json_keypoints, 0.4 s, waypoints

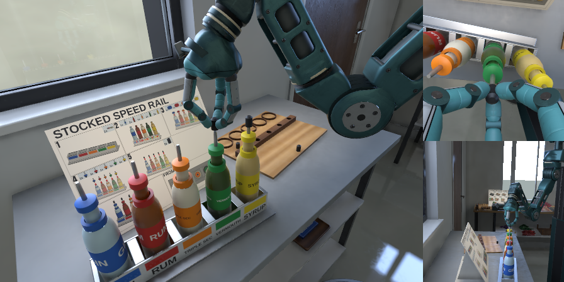R 488 118 297, 3 0 -100, -75 -66 -2, 8, tips 0 -14 150, 10 6 150, -11 6 150. Base. Camera 293 481 503, 42 -74 -52, -89 -46 -6
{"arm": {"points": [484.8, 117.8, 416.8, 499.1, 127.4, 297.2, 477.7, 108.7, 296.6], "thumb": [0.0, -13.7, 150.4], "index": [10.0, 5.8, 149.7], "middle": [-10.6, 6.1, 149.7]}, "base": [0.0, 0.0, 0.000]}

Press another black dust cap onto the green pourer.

{"arm": {"points": [483.5, 118.0, 400.6, 495.9, 124.7, 281.0, 480.8, 111.5, 280.4], "thumb": [0.0, 0.2, 142.6], "index": [-4.0, -4.3, 140.4], "middle": [3.4, -2.9, 140.7]}, "base": [-0.1, 0.0, 0.000]}
